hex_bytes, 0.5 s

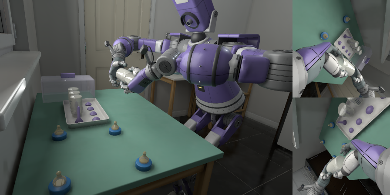R -103 141 760, 48 0 -88, -37 91 -20, 72, tips 15 3 124, 24 90 126, 6 90 125, -10 40 66. L -66 141 694, -47 0 88, 38 -90 20, 44, tips 15 -16 124, 24 -74 125, 7 -75 125, -10 -43 56. Base. Camera 1142, 2 30 95, 100 -7 0

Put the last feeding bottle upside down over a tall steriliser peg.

7F77FC8C680080080040C800800800800800800800800800800800800800800800800800800B23800800800800800800800800800800800800800800800
